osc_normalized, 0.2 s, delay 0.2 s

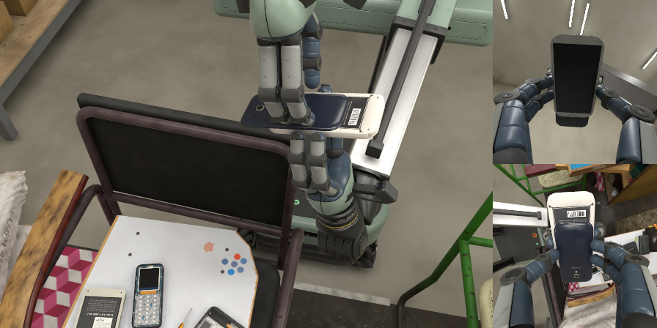R 642 -62 402, 6 27 -96, 99 -17 1, 44, tips 0 -31 145, 12 30 147, -12 30 146. L 643 -43 369, -2 -28 96, -99 16 2, 58, tips 0 38 145, 12 -37 146, -12 -37 146. Camera 1014 -54 739, -61 -12 -78, -19 98 0

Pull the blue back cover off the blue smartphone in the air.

[-0.008, -0.103, -0.054, 0.001, -0.001, 0.009, -0.04, 0.000, 0.000, 0.000, 0.000, 0.000, 0.000, 0.000, 0.000, 0.000, 0.000, 0.000, 0.000, 0.000, 0.000, 0.000, 0.32, 0.000, 0.000, 0.000, 0.000, 0.000, 0.000, 0.000, 0.000, 0.000]
